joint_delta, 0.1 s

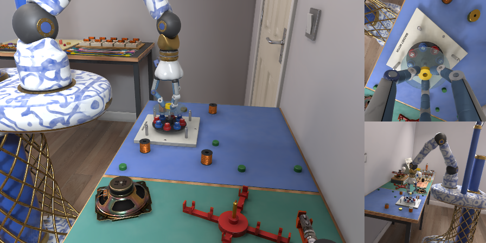R joints -58 39 -46 126 50 36 -31, 406 120 104, 0 -1 -100, 99 11 0, 23, tips 0 -20 146, 16 10 146, -17 10 146. Torso joints 580. Base. Camera 547 -768 471, -10 90 -44, 99 11 1

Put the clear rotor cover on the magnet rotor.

R503503504499503498498485t500509496i488493494m510494495 B500500500
